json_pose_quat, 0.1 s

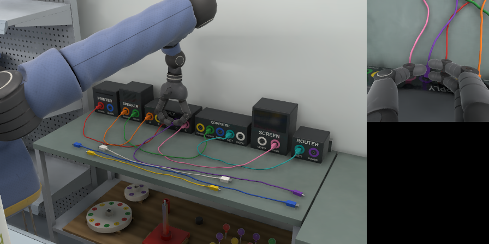R 819 -64 43, -11 -1 -99, -27 96 2, 3, tips 0 -15 159, 15 10 160, -15 12 161. Base. Camera -396 -1181 824, 68 60 -42, 65 -76 -2
{"arm": {"position": [0.819, -0.064, 0.043], "rotation": [0.057, 0.139, -0.989, -0.002], "gripper": 0.003, "thumb": [0.000, -0.015, 0.159], "index": [0.015, 0.010, 0.160], "middle": [-0.015, 0.012, 0.161]}, "base": [0.000, 0.000, 0.000]}

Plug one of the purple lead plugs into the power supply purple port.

{"arm": {"position": [0.822, -0.063, 0.043], "rotation": [0.055, 0.138, -0.989, 0.000], "gripper": 0.000, "thumb": [0.000, 0.008, 0.142], "index": [0.015, -0.009, 0.148], "middle": [-0.015, -0.009, 0.148]}}
